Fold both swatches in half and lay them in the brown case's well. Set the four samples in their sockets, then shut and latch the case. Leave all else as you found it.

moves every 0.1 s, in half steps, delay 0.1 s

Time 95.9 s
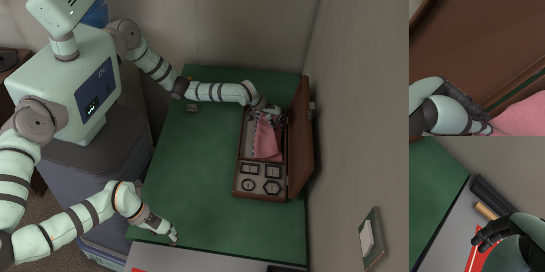C548 R467726354500600500592500461045t513511604i518568605m503568605e390661316 L564735472514599501401514491000t513465606i519458606m505456607e472715506

hold
hold
hold
hold
L498500502499504494500
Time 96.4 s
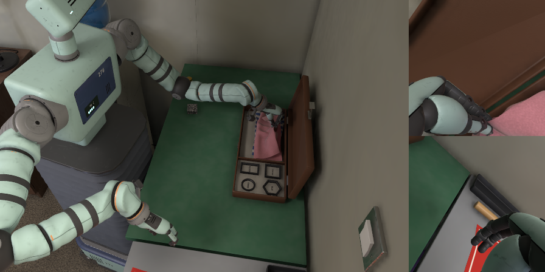C548 R467726354500600500592500461045t513511604i518568605m503568605e390661316 L564735472514599501401514491000t513465606i519458606m505456607e473715505

L496504503500510488500
L494506503499516484500
L496508503498520478500
L497510505498522476500
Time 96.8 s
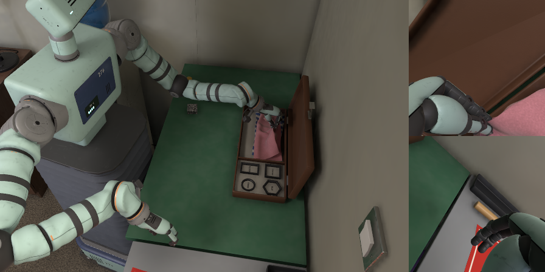C548 R467726354500600500592500461045t513511604i518568605m503568605e390661316 L564737472526597499403526502000t513466606i519458606m505456607e469717513

L496510503497522474500
L494512503497522474500
L493512505498522476500
L489512506496520478500
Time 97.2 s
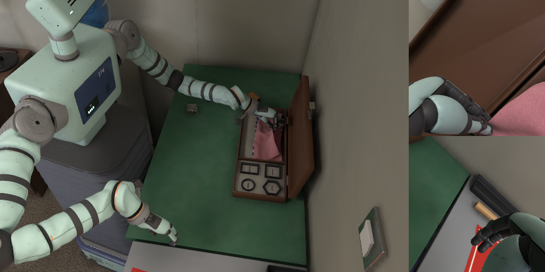C548 R467726354500600500592500461045t513511604i518568605m503568605e390661316 L564739472543590492412544517000t513466606i519458605m505456607e464718523

L485516505495516481500
L485514505495512483500
L487510504496508487500
L491504504
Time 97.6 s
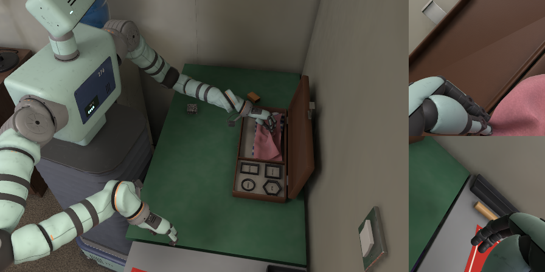C548 R467726354500600500592500461045t513511604i518568605m503568605e390661316 L561743473553583484420555524000t513466606i519458605m505456607e458719527

L496500503500502498500
hold
L498496500
L498496500t504467485i496519490
Lt502479491i498509495m498505496
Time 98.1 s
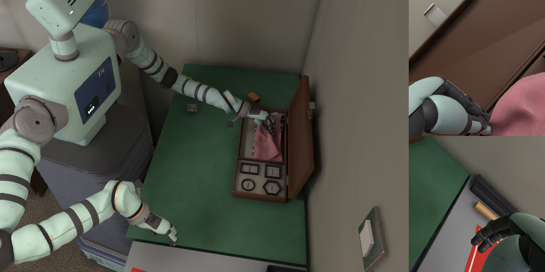C548 R467726354500600500592500461045t513511604i518568605m503568605e391661316 L561743473554583484421556525000t513466606i519458605m505456607e458719527

Lt500504499i500488501m499488499
Lt500520499i500480500m499481499
Lt501526498i499475499m500477499
Lt501522499m500485500
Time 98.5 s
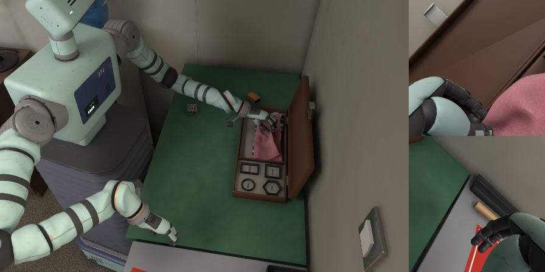C548 R467726354500600500592500461045t513511604i518568605m503568605e391661316 L561743473554583484421556525026t512479605i519441606m504439606e458719527

Lt500510499i499491499
Li500498500
hold
hold
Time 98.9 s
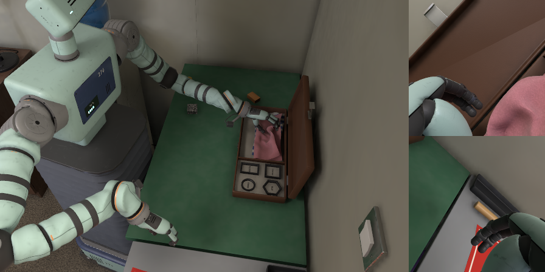C548 R467726354500600500592500461045t513511604i518568605m503568605e390661316 L561743473554583484421556525044t513489604i518432605m504432606e458719527

L500496500
L508486499
L516474499
L514464500501498506500
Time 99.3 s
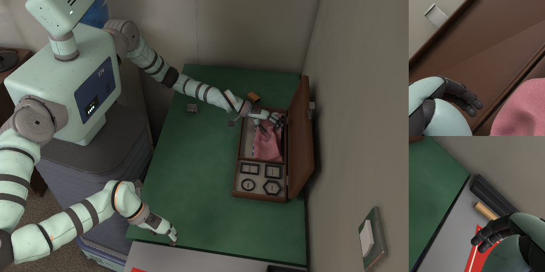C548 R467726354500600500592500461045t513511604i518568605m503568605e390661316 L563740473554583484421556525044t513489604i518432605m504432606e460718527

L507454505504498511500
L498452525505498519500e535462536
L493454550507496527500
L493470576508496533500
